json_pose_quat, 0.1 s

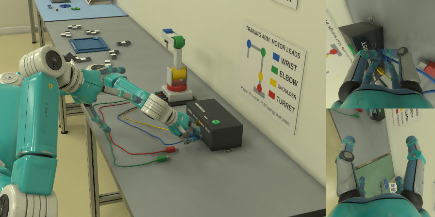R 377 -263 397, 69 44 -58, 66 -71 25, 126, tips 0 -73 123, 72 0 123, 0 72 123, -72 0 123. L 685 165 56, 72 23 -65, -33 -72 -62, 7, tips 0 16 121, 4 0 115, 0 -5 116, -19 0 122. Base. Camera 314 -1293 848, 16 89 -42, 99 -17 1
{"right": {"position": [0.377, -0.263, 0.397], "rotation": [0.058, -0.805, -0.377, -0.455], "gripper": 0.126, "thumb": [0.000, -0.073, 0.123], "index": [0.072, 0.000, 0.123], "middle": [0.000, 0.072, 0.123], "ring": [-0.072, 0.000, 0.123]}, "left": {"position": [0.685, 0.165, 0.056], "rotation": [0.245, -0.863, 0.286, -0.338], "gripper": 0.007, "thumb": [0.000, 0.016, 0.121], "index": [0.004, 0.000, 0.115], "middle": [0.000, -0.005, 0.116], "ring": [-0.019, 0.000, 0.122]}, "base": [0.000, 0.000, 0.000]}

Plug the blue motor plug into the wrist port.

{"left": {"position": [0.694, 0.163, 0.052], "gripper": 0.000, "thumb": [0.000, -0.010, 0.101], "index": [-0.021, 0.000, 0.092], "middle": [0.000, 0.021, 0.090], "ring": [0.021, -0.002, 0.085]}}
